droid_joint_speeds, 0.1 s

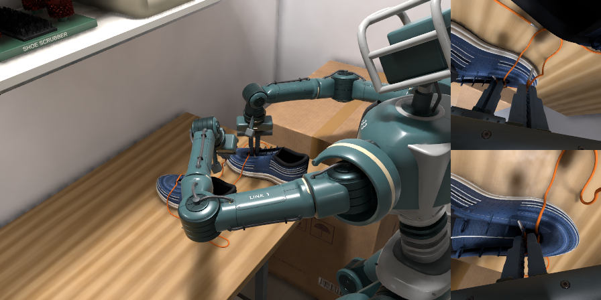R joints 80 6 -80 73 72 -97 110, 510 8 91, 7 -7 -100, 70 71 -1, 7. L joints 75 54 -75 104 95 -60 -12, 506 143 141, 24 -55 -80, 86 51 -9, 2. Torso joints 373. Base. Camera -278 889 919, 59 -56 -57, -70 -71 -3

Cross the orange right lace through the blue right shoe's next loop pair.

[0.09, -0.05, -0.03, 0.00, -0.03, -0.09, -0.04, 0.92, 0.00, 0.00, 0.00, 0.00, 0.00, 0.00, 0.00, 1.00, 0.000, 0.000, 0.000, 0.00]
